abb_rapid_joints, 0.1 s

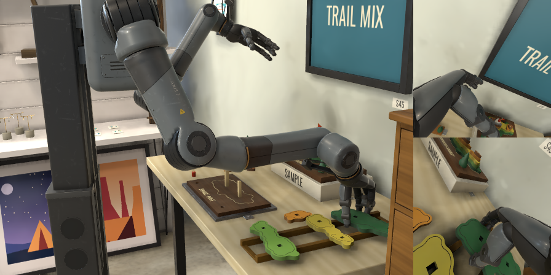R joints 15 18 -21 80 34 -52 -26, 600 -174 31, 5 -5 -100, 76 65 1, 70, tips 16 4 124, 28 91 125, 6 91 124, -13 40 62. L joints 1 18 35 135 50 -90 60, 490 378 405, 43 -72 -54, -79 -60 17, 96, tips 17 13 122, 29 -106 123, 6 -107 125, -18 -107 121. Torso joints 835. Base. Camera 112 -1261 566, 10 96 -27, 99 -11 -3
T_ROB_R: MoveAbsJ [15.3,18.1,-20.6,79.9,33.9,-51.7,-25.7], vmax, fine, tool0;
T_ROB_R: g_MoveTo 70.5;
T_ROB_R: Set_thumb [16.0,4.0,123.8];
T_ROB_R: Set_index [27.6,91.2,124.6];
T_ROB_R: Set_middle [5.6,90.8,124.3];
T_ROB_R: Set_ring [-13.2,40.5,61.9];
T_ROB_L: MoveAbsJ [1.2,18.2,34.9,135.1,50.2,-90.2,59.6], vmax, fine, tool0;
T_ROB_L: g_MoveTo 96.0;
T_ROB_L: Set_thumb [16.8,12.6,122.0];
T_ROB_L: Set_index [29.1,-106.0,123.5];
T_ROB_L: Set_middle [5.6,-106.9,124.6];
T_ROB_L: Set_ring [-18.0,-107.0,121.0];
Set_torso [834.7];
Set_base [0.0,0.0,0.0];

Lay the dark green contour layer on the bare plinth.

T_ROB_R: MoveAbsJ [14.7,18.4,-20.5,82.8,33.2,-53.7,-24.3], vmax, fine, tool0;
T_ROB_R: g_MoveTo 55.5;
T_ROB_R: Set_thumb [18.7,34.0,120.7];
T_ROB_R: Set_index [26.7,76.0,124.5];
T_ROB_R: Set_middle [5.6,77.1,122.6];
T_ROB_R: Set_ring [-13.2,40.5,60.0];
T_ROB_L: MoveAbsJ [1.1,18.2,35.0,135.2,50.3,-90.2,59.5], vmax, fine, tool0;
